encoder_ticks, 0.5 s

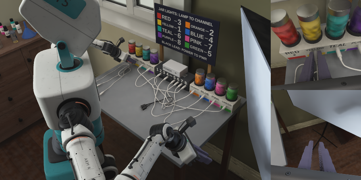R joints 106 88 -111 134 55 -60 -124, 470 -350 952, 65 0 -76, 0 -100 0, 17. L joints 91 99 -122 112 25 -38 -101, 433 581 825, 62 33 -71, 46 -89 0, 11. Torso joints 344. Base. Camera 120 -908 1801, 16 77 -62, 96 -27 -9
3255,3049,789,3569,2672,1365,635,17,3086,3177,655,3320,2336,1616,899,11,344,0,0,2048

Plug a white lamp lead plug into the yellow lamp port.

3254,3050,789,3570,2672,1366,635,17,3083,3182,653,3327,2321,1618,913,0,344,0,0,2048
